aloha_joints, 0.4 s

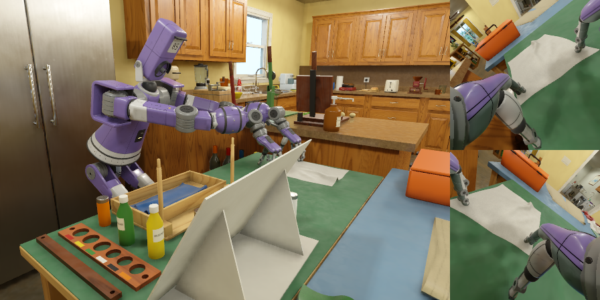R joints 112 -12 -76 35 41 -73 62, 697 75 21, -6 1 -100, 97 -23 -6, 96, tips 15 -12 123, 23 101 126, 6 106 125, -10 40 66. L joints 105 30 -55 45 63 -62 -4, 732 271 21, -6 2 -100, -97 22 6, 96, tips 15 12 123, 23 -101 126, 7 -106 126, -10 -41 66. Torso joints 321. Base. Camera 1045 -1130 424, -41 87 -26, 90 43 1
[1.826, 0.517, -0.956, 0.791, 1.091, -1.087, -0.071, 1.00, 0.015, 0.012, 0.123, 0.023, -0.101, 0.126, 0.007, -0.106, 0.126, -0.010, -0.041, 0.066, 1.956, -0.202, -1.321, 0.605, 0.710, -1.271, 1.090, 1.00, 0.015, -0.012, 0.123, 0.023, 0.101, 0.126, 0.006, 0.106, 0.125, -0.010, 0.040, 0.066, 0.321, 0.000, 0.000, 0.000]

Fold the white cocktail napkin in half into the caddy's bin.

[1.820, 0.510, -0.955, 0.776, 1.091, -1.076, -0.080, 1.00, 0.015, 0.012, 0.123, 0.023, -0.105, 0.124, 0.007, -0.106, 0.125, -0.010, -0.040, 0.066, 1.947, -0.208, -1.323, 0.591, 0.705, -1.259, 1.089, 1.00, 0.015, -0.012, 0.122, 0.023, 0.106, 0.124, 0.006, 0.106, 0.125, -0.010, 0.040, 0.066, 0.321, 0.000, 0.000, 0.000]
